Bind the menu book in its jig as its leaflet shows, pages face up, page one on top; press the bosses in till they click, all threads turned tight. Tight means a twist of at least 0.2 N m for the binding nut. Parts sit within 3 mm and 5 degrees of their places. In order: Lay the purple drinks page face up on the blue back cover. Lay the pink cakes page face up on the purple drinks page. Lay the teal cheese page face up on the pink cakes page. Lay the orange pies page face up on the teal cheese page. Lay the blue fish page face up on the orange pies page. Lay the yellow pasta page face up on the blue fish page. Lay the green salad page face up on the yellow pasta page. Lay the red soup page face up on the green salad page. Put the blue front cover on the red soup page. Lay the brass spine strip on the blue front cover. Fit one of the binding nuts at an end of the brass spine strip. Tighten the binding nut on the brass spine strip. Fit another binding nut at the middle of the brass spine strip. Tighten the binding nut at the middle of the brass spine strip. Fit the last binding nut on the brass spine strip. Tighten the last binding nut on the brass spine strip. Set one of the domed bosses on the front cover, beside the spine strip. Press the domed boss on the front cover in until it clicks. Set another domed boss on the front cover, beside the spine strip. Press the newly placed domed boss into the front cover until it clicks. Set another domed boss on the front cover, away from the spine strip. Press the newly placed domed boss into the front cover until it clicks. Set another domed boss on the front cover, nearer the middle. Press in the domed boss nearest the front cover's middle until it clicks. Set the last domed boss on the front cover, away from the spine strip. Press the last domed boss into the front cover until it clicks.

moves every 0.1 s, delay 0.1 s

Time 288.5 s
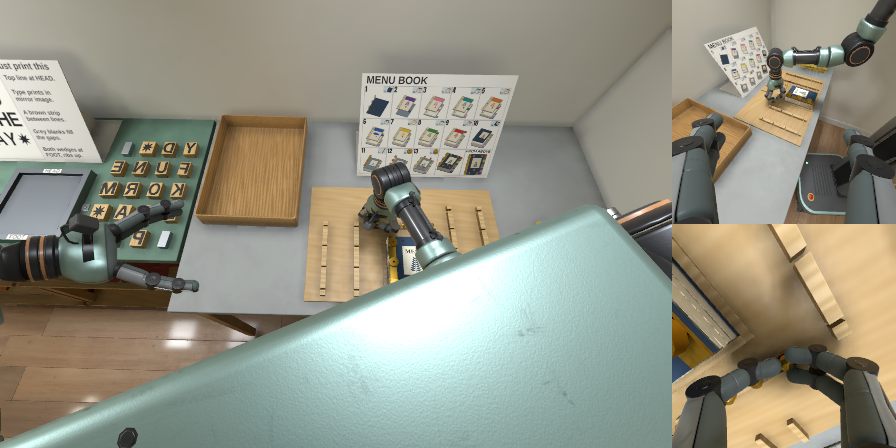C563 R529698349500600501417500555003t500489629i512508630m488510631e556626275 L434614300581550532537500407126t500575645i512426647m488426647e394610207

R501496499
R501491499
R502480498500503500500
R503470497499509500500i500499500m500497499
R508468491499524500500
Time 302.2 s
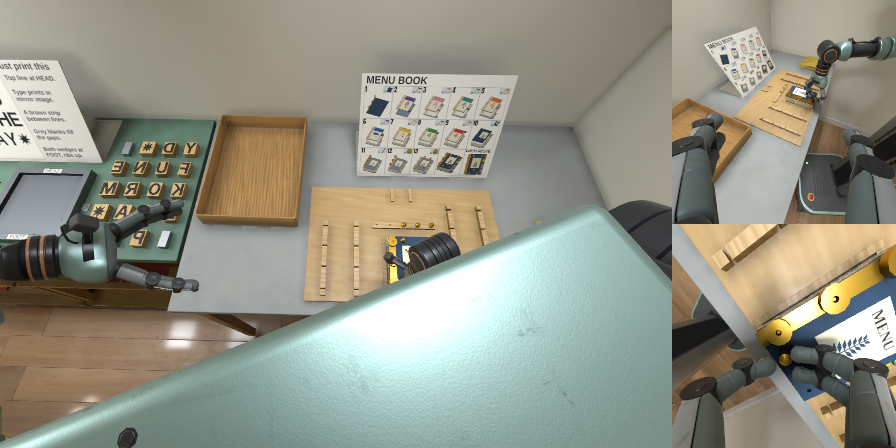C563 R543687300500600500551500586014t500484629i512515630m488515630e576615229 L434614301581550532537500407126t500575645i512426647m488426647e394611207

R507499510
R506503508
R502506503
R499508498
R499509497t500500501
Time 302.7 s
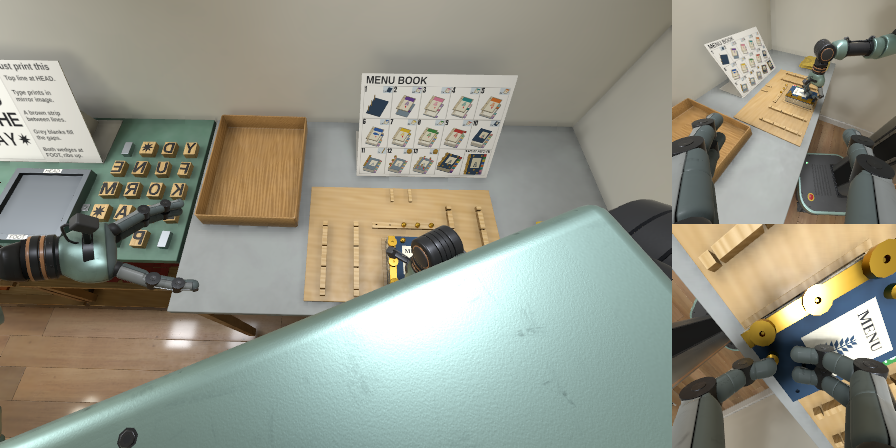C563 R544688303500600499551501586013t500485627i512514630m488515630e579616233 L434614301581550532537500407126t500575645i512426647m488426647e394611207

R500508498
R502507500t500498505
hold
Rt500496507
Rt500493508i500502500m500502500
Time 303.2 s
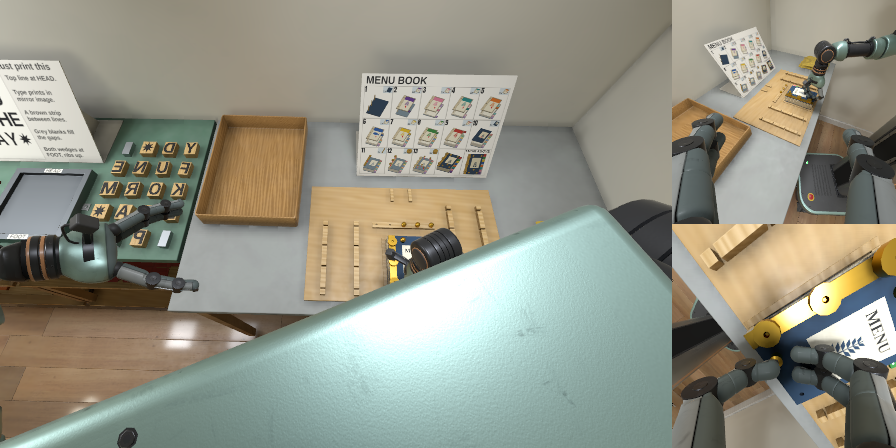C563 R544688303499600499551501586010t500487625i512514630m488515630e579616233 L434614301581550532537500407126t500575645i512426647m488426647e394611208

R502501502t500491508
R502493503t500490509i500502500
R502486510500495499500t500490508
R503481520500485499500t500493504
R504484537500471500500t500501498
